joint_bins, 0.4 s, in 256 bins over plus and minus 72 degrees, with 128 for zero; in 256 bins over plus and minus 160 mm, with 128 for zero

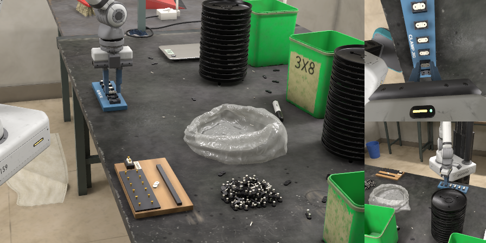R joints -57 17 124 0 39 112, 284 345 808, -1 -1 -100, 81 58 -1, 23. Torso joints 356. Camera 919 -1003 1385, -27 87 -42, 95 31 3

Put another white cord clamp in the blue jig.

128 130 129 128 126 126 1 128
